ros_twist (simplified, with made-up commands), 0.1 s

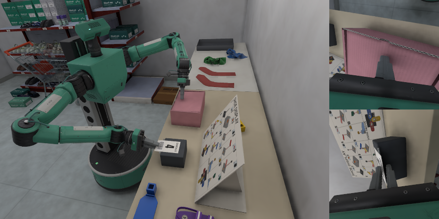R 639 -341 854, 95 21 -25, -24 -7 -97, 11. L 615 65 896, 8 -42 -90, -16 89 -43, 0. Base. Camera 1031 -920 1524, -41 73 -55, 90 43 -9

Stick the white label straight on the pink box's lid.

right_twist: {linear: {x: -0.004, y: 0.004, z: 0.005}, angular: {x: 0.00, y: 0.00, z: 0.00}}
right_gripper: {position: 0.000}
left_twist: {linear: {x: -0.004, y: 0.002, z: 0.002}, angular: {x: 0.00, y: 0.00, z: 0.00}}
left_gripper: {position: 0.000}
cmd_vel: {linear: {x: 0.000, y: 0.000}, angular: {z: 0.00}}
